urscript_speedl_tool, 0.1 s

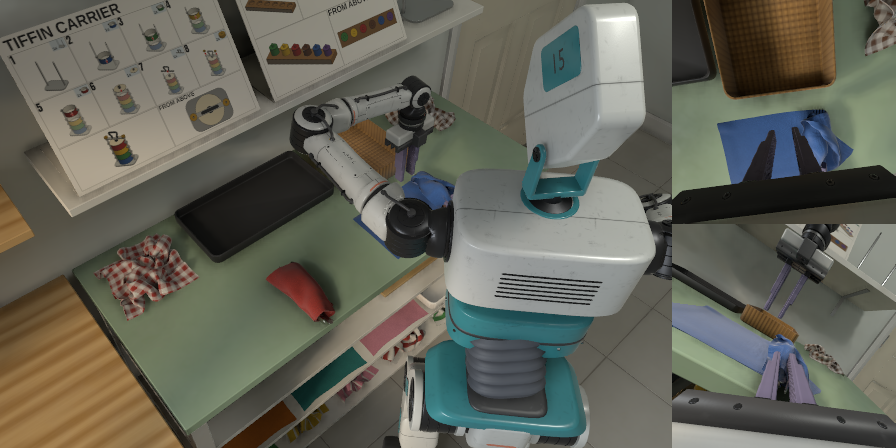R 321 1138 1119, -65 0 76, 70 -39 60, 15. L 190 1072 1166, 0 100 0, 76 0 65, 30. Base. Camera 1942, 0 74 67, 100 0 0

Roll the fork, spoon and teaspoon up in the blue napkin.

speedl(in_tool([0.003, -0.002, -0.002, 0.01, -0.04, -0.76]), a=5) # right
rq_move(235) # right
speedl(in_tool([0.000, 0.000, 0.000, 0.00, 0.00, 0.00]), a=5) # left
rq_move(196) # left
set_base([0.000, 0.000, 0.00])
